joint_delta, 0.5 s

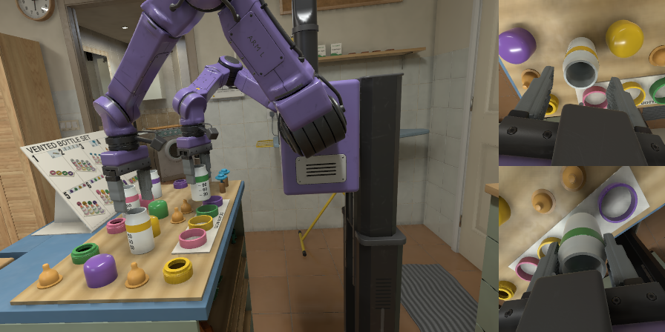R joints 127 20 66 115 96 82 -93, 372 -11 131, 1 -1 -100, -48 -88 0, 55. L joints 154 11 18 109 -7 -60 23, 475 183 134, 0 0 -100, -32 -95 0, 70. Torso joints 730. Base. Camera 137 784 344, 10 -97 -23, -99 -8 -8

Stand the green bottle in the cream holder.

R479474505514491472558490 L502502498503498503499500 B500500500
